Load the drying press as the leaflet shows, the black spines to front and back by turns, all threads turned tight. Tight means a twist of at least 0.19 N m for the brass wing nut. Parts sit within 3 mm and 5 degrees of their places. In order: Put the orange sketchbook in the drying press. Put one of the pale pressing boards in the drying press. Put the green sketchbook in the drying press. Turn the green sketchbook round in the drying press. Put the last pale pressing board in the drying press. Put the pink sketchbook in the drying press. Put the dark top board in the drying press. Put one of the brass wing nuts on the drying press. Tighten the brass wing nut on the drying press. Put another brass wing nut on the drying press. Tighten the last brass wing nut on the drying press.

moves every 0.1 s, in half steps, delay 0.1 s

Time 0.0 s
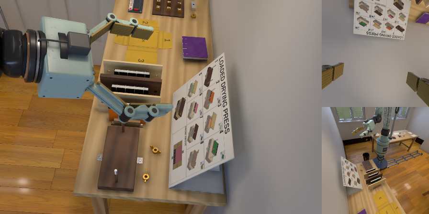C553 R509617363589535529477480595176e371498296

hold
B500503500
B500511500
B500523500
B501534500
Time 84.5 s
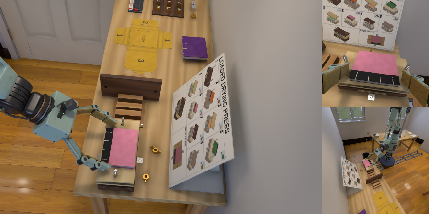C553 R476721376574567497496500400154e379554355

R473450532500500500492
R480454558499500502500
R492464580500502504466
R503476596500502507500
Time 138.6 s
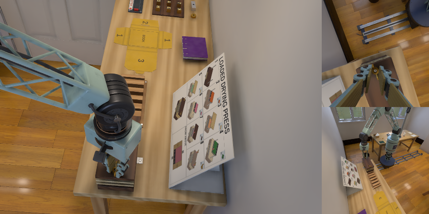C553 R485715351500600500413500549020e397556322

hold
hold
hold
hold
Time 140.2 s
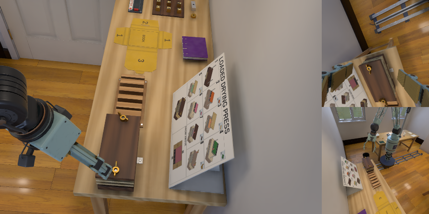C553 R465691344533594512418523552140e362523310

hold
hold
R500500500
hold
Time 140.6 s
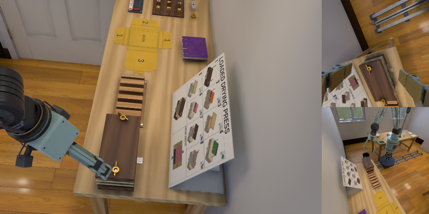C553 R465690344532594512417522552140e362523310

hold
hold
hold
hold
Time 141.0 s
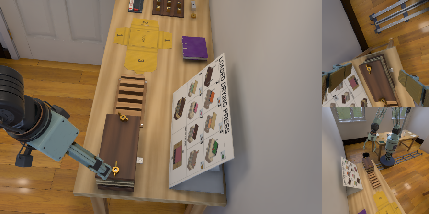C553 R465690344532594512417522552140e362523310

hold
hold
hold
hold
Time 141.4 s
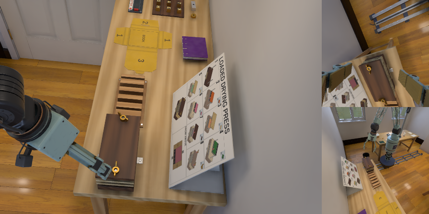C553 R465690344532594512417522552140e362523310

done
